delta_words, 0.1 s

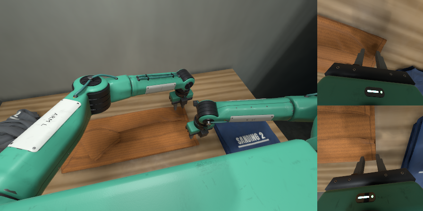R 178 644 277, 0 100 0, 95 0 31, 34. L 112 641 443, 1 100 -1, 95 0 30, 34. Base. Head -12 54. Camera 1510, 0 82 58, 100 0 0

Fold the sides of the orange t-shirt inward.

R left 1 down 11 near 1 cw 5 open 3 L right 17 down 14 away 4 cw 5 open 3 B500500500
